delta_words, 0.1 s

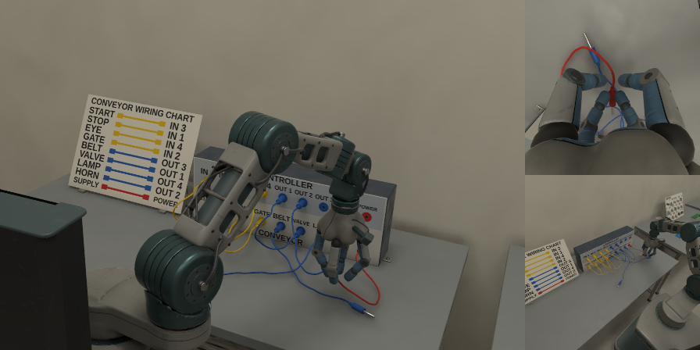R 204 734 1215, -1 100 1, -94 -1 35, 26, tips 0 -26 157, 26 0 157, 0 19 159, -19 0 159. Base. Camera 1625, 2 38 92, 100 -5 0

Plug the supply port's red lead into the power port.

R right 16 up 34 away 33 cw 20 close 15i500500500m500486493r514500494 B500500500
